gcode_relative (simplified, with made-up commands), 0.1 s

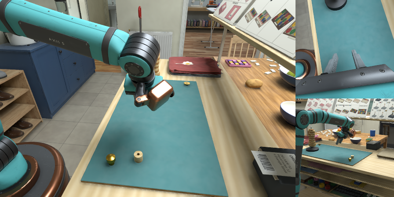R 739 -56 133, 8 48 -87, 99 -17 0, 44. Camera 717 -580 461, 5 85 -52, 100 -5 0

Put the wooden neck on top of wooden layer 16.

G91 G1 X-5.5 Y-25.1 Z-9.4
